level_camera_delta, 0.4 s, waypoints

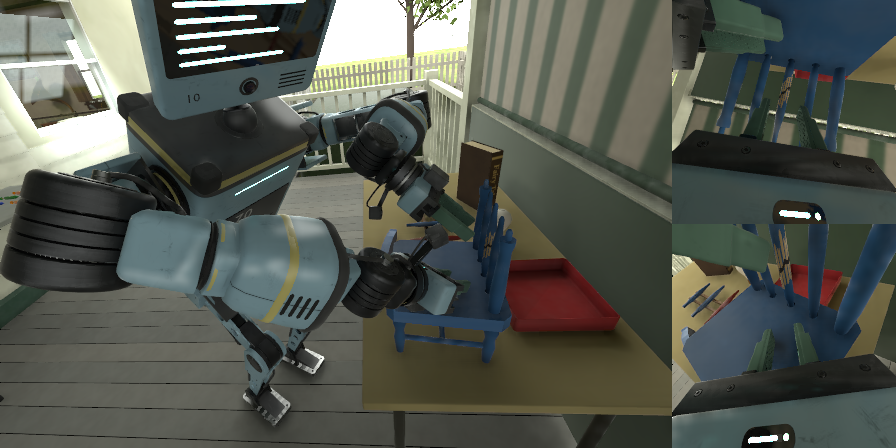R 162 377 407, 72 50 48, 56 -1 -83, 28. L 189 292 447, 71 63 -31, 38 3 92, 38. Base. Camera 519, -6 50 86, 99 12 0

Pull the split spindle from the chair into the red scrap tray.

R500505502499500501501 L533501482503504498500 B500500500
